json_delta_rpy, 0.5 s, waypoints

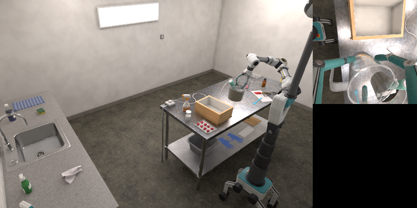R 466 -159 1280, 26 -2 -97, 79 -57 22, 76, tips 0 -32 200, 31 16 200, -58 33 200. Base. Camera -441 1722 2236, 65 -54 -53, -64 -77 0

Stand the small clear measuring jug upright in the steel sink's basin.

{"arm": {"position": {"x": -0.8, "y": -0.4, "z": 0.3}, "grip": 0.35, "thumb": {"thumb_x": 0.0, "thumb_y": 13.4, "thumb_z": -2.6}, "index": {"index_x": -16.6, "index_y": -9.8, "index_z": -4.1}, "middle": {"middle_x": 19.3, "middle_y": -11.9, "middle_z": 0.4}}, "base": {"forward": 8.5, "left": 131.3, "turn_left": 0.2}}
